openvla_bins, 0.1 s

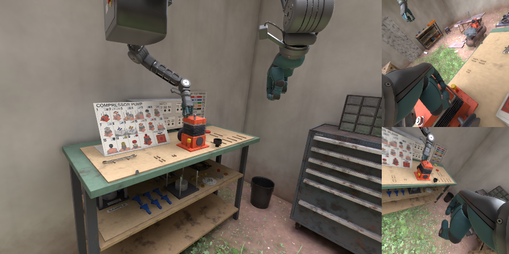R 233 -73 538, -7 97 24, 19 -23 95, 7, tips 17 31 106, 18 62 107, 7 44 74, -10 40 66. L -34 -58 1178, -8 97 24, -35 -25 90, 1, tips 19 -35 106, 19 -58 108, 7 -45 63, -10 -43 56. Base. Camera 425, 6 -97 -24

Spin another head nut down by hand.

128 128 128 128 128 128 16 128 128 128 128 128 128 128 128 128 128 128 128 128 128 128 125 169 138 0 128 128 128 128 128 128 128 128 128 128 128 128 128 128 128
